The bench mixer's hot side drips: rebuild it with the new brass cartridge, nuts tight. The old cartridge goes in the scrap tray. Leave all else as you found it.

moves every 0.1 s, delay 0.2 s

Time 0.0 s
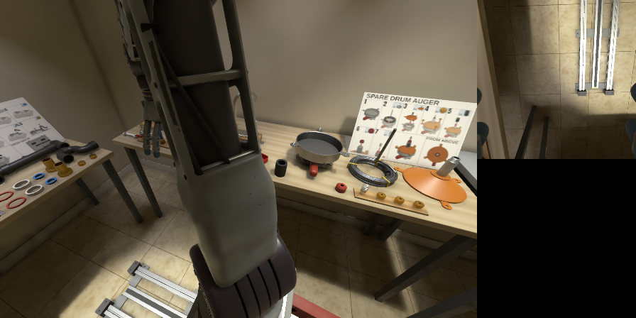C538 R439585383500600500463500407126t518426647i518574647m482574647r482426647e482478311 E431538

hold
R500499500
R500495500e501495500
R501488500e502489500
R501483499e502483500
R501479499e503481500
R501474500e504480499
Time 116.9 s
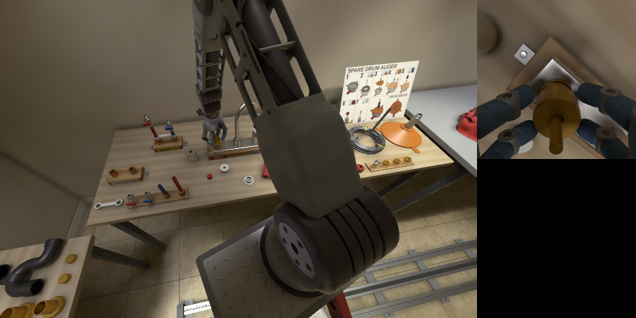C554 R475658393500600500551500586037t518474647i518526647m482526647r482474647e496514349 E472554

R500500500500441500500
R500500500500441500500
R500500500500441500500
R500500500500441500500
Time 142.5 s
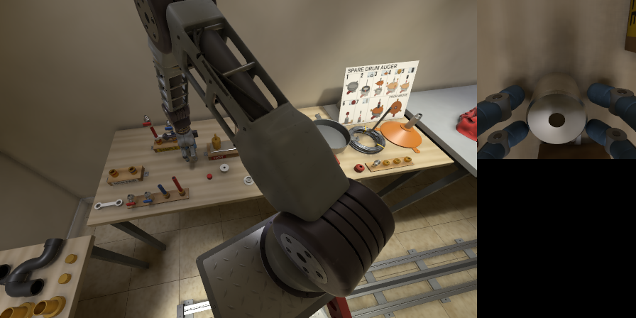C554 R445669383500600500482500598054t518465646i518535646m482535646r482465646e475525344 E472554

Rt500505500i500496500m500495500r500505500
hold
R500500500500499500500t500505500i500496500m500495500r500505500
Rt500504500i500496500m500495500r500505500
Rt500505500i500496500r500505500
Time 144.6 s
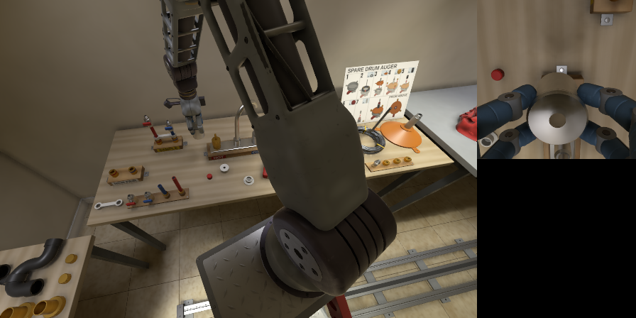C554 R461631388500600501481499598034t518476646i518526646m482525646r482476646e492498333 E472554

R527515510
R515527506
R506533503
R502530501
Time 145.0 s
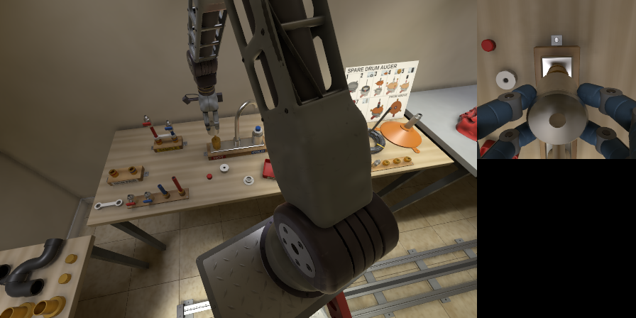C554 R474633393500600500482500598034t518476646i518526646m482525646r482476646e501497336 E472554

R500519499
hold
R500500500
hold
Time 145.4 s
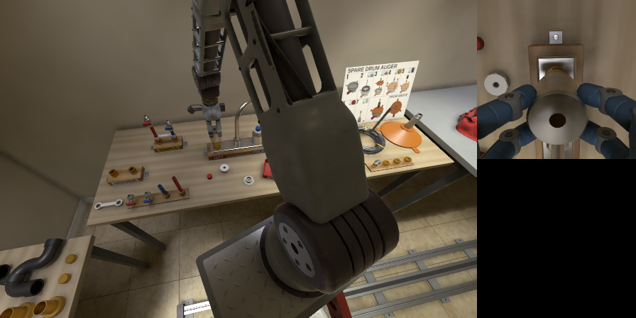C554 R475643393500600500482500598034t518476646i518526646m482525646r482476646e499504342 E472554

hold
R500501500
R500503500
R500504500
R500505500
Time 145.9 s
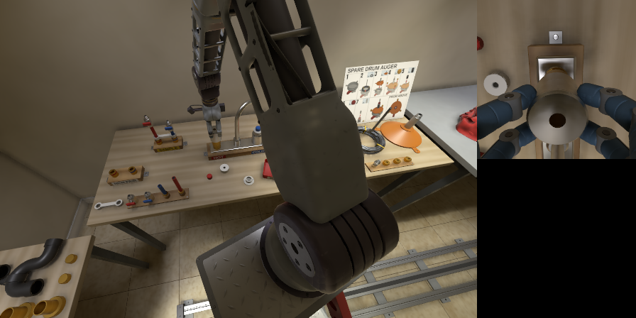C554 R475644393500600500482500598034t518476646i518526646m482525646r482476646e499504342 E472554

R500506500
R500506500
R500506500
R500506500
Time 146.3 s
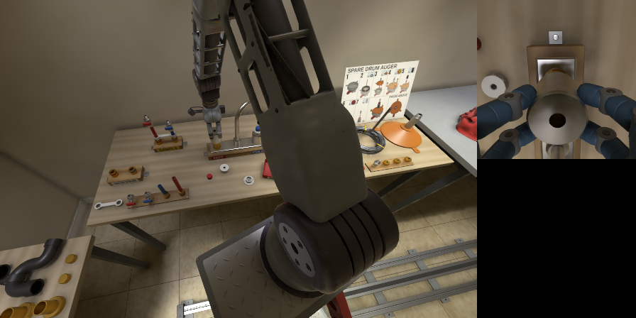C554 R475646393500600500482500598034t518476646i518526646m482525646r482476646e498505343 E472554

R500506500
R500505500
R500505500
R500505500
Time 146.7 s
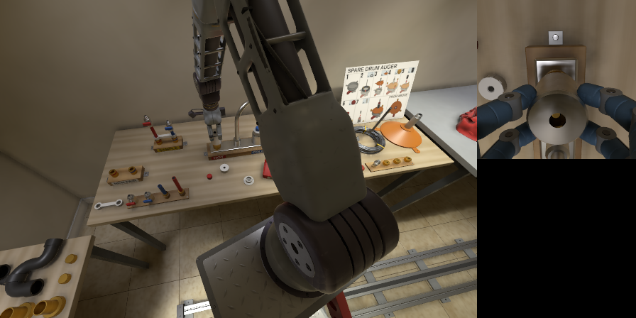C554 R475649393500600500482500598034t518476646i518526646m482525646r482476646e498507345 E472554

R500506500
R500506500
R500506500
R500505500
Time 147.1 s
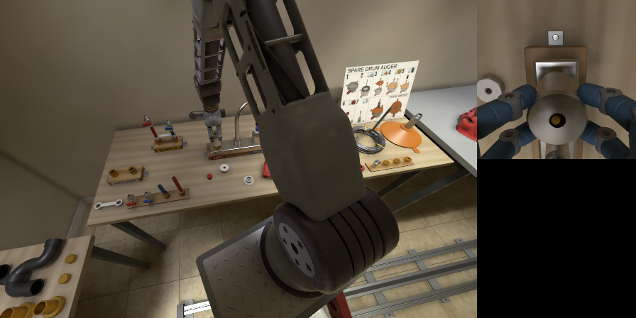C554 R475651393500600500482500598034t518476646i518526646m482525646r482476646e497508346 E472554

R500505500
R500505500
R500506500
R500506500
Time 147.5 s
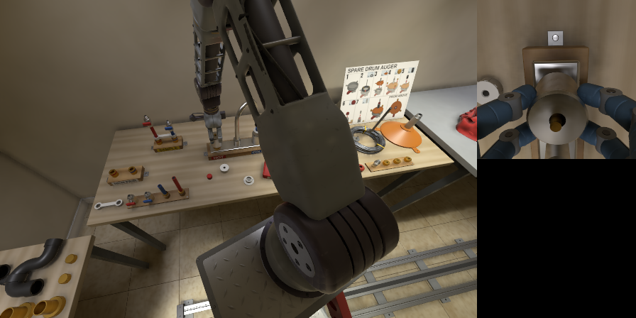C554 R475653393500600500482500598034t518476646i518526646m482525646r482476646e497510347 E472554

R500506500
R500505500
R500505500
R500506500
